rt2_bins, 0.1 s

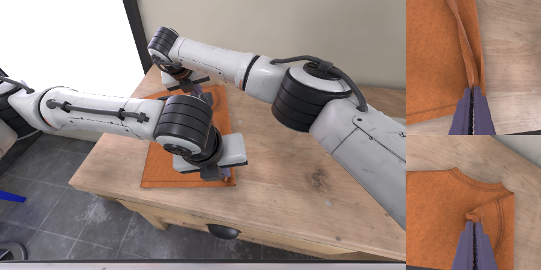R 637 10 193, 42 -28 -86, 0 -95 31, 3. L 340 -54 191, 21 -30 -93, 0 -95 31, 4. Base. Head 0 52. Camera 145 0 592, 62 0 -79, 0 -100 0

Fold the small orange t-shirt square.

0 128 129 128 128 128 128 255 128 129 128 128 128 128 255 128 128 128 128 128
